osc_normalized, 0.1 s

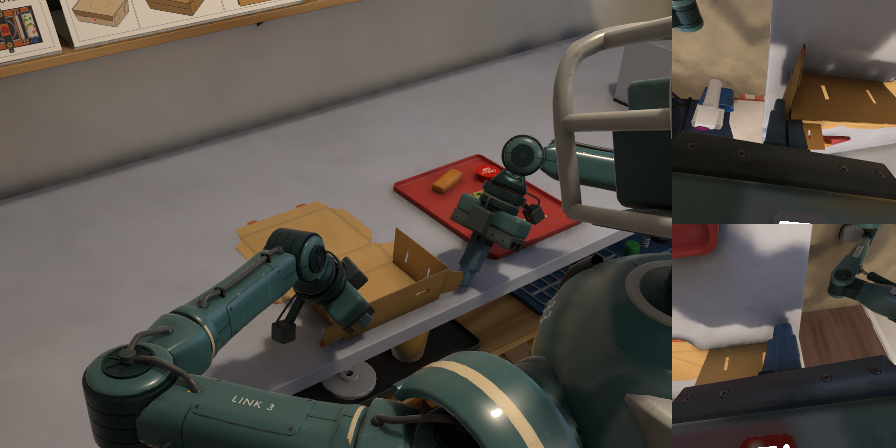R 466 -176 22, -7 54 -84, -99 -13 0, 0. L 465 24 40, 11 -58 -81, 99 -2 15, 1. Base. Camera -258 570 789, 69 -48 -55, -57 -82 0

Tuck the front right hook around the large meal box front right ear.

[-0.006, 0.017, 0.000, -0.001, 0.000, 0.084, 0.99, 0.000, 0.000, 0.000, 0.000, 0.000, 0.000, 0.99, 0.000, 0.000, 0.000]
